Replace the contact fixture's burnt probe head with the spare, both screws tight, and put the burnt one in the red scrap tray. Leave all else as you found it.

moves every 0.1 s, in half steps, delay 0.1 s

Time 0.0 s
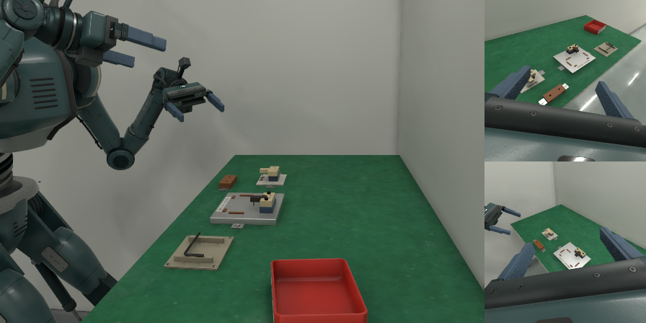C513 R453497470575529559565478428110e383536395 L468536556552539424416511447110e394573614

hold
R500496500 L500494500
R500482500e500484500 L500482500e500484500
R500466500e500466500 L500468500e497466500
R500454500e501454498 L500454500e500456500
R500448500e505448497 L500448500e509452502
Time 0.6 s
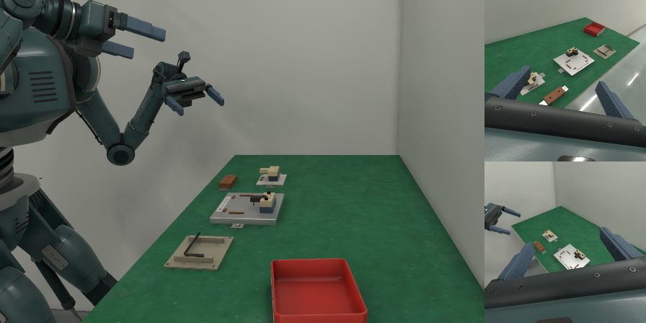C513 R453491470575529559565477428110e384530395 L468529556552539424416511447110e395567614

R500452500e504452498 L500452500e506456502
R500458500e500458500 L500458500e502458501
R500462500e500462500 L500462500e498460499
R500460500e500462500 L500462500e498460499
R500462500e499462502 L500462500e498460499
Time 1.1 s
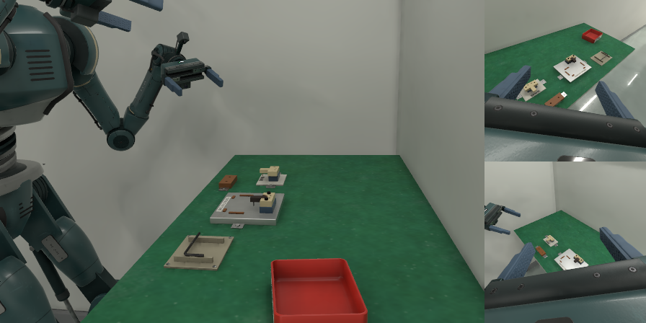C513 R453480470575529559565478428110e384520395 L468518556552539424416511447110e396557615

R500468500e493468502 L500468500e491462498
R500482500e493482502 L500482500e488476496
R499496502
hold
hold
